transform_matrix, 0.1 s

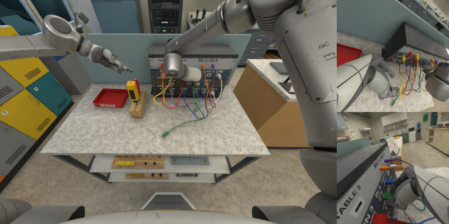R 731 -139 1057, 72 -8 -69, -14 -99 -4, 7, tips 15 31 134, 17 61 136, 7 48 68, -11 47 60. L 612 184 1168, -31 -85 -43, -81 0 59, 17, tips 15 -27 134, 16 -74 136, 7 -47 80, -11 -43 71. Base. Head 0 48. Camera 134 2 1412, 67 0 -74, 0 -100 0
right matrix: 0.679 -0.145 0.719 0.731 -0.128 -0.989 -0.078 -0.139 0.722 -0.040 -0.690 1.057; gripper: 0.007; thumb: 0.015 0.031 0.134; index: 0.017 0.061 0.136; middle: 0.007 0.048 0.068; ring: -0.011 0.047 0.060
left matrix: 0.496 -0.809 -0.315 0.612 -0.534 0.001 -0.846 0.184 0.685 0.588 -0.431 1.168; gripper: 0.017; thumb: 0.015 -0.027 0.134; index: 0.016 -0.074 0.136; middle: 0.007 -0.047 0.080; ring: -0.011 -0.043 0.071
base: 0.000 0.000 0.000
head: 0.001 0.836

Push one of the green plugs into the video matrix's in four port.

right matrix: 0.678 -0.147 0.720 0.728 -0.129 -0.988 -0.080 -0.139 0.723 -0.039 -0.689 1.058; gripper: 0.000; thumb: 0.019 0.065 0.121; index: 0.024 0.028 0.119
left matrix: 0.496 -0.809 -0.314 0.613 -0.534 0.001 -0.846 0.184 0.685 0.588 -0.431 1.167; gripper: 0.018; thumb: 0.014 -0.026 0.134; index: 0.016 -0.075 0.136; middle: 0.006 -0.047 0.081
head: 0.001 0.833
